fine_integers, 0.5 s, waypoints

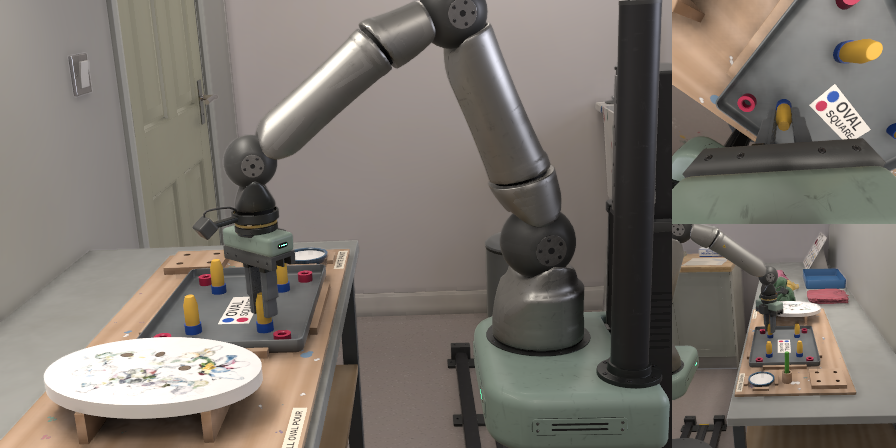R 464 116 874, 0 0 -100, 77 -64 0, 20. Base. Camera 226 1272 1317, 10 -96 -26, -99 -8 -7
46373,11604,87398,28466,13289,62,2043,0,0,0

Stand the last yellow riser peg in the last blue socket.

46298,11587,87341,28500,13306,-62,5016,0,2,0
